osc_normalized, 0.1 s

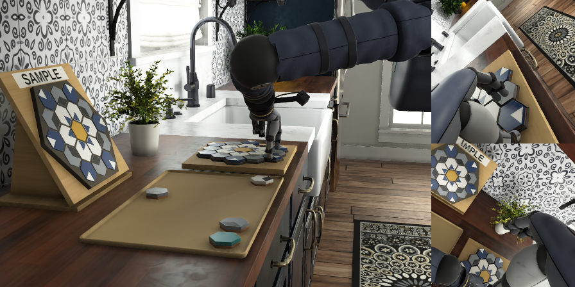R 440 35 1329, 0 0 -100, 100 0 0, 96, tips 15 -12 123, 21 106 124, 4 106 125, -13 107 122, -28 104 102. L 414 -66 959, 1 -17 -99, -4 98 -17, 54, tips 15 -12 124, 23 -81 125, 6 -82 125, -10 -41 59, -22 -40 54. Camera 148 1341 1283, 28 -94 -21, -96 -28 0

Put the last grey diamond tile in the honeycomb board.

[0.000, 0.000, 0.000, 0.000, 0.000, 0.000, -1.00, 0.000, 0.000, 0.000, 0.000, 0.000, 0.000, 0.000, 0.000, 0.000, 0.000, 0.000, 0.000, 0.000, 0.000, 0.000, -0.003, 0.043, 0.041, -0.001, 0.000, 0.007, -0.13, 0.000, 0.000, 0.000, 0.000, -0.006, 0.000, 0.000, 0.000, 0.000, 0.000, 0.000, 0.000, 0.000, 0.000, 0.000]
